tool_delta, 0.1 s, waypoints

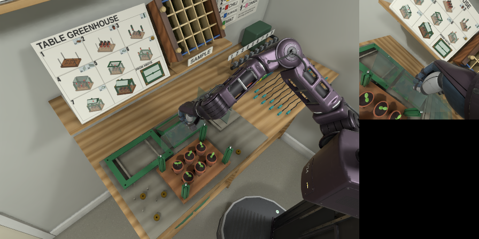R 33 646 476, -2 100 2, -65 -3 76, 0, tips 13 35 104, 19 46 105, 6 45 105, -8 34 49, -17 31 48. Base. Camera 926, 1 80 60, 100 -2 0

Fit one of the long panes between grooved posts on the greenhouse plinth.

R499500517496502498501t502518492i498491496m499492496r500500500l501500500 B500499500
